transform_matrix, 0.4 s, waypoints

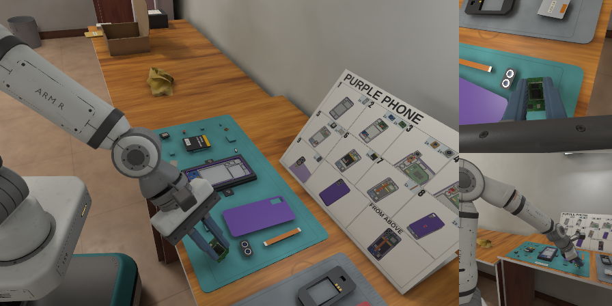R 555 -168 45, 57 -32 -75, -70 -67 -25, 18. Base. Camera 529 -441 513, 9 75 -66, 100 -7 6
matrix: 0.423 -0.702 0.573 0.555 -0.673 -0.667 -0.320 -0.168 0.607 -0.250 -0.755 0.045; gripper: 0.018
base: 0.000 0.000 0.000

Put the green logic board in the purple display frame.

matrix: 0.358 -0.866 0.349 0.593 -0.746 -0.490 -0.452 -0.027 0.562 -0.099 -0.821 0.055; gripper: 0.016
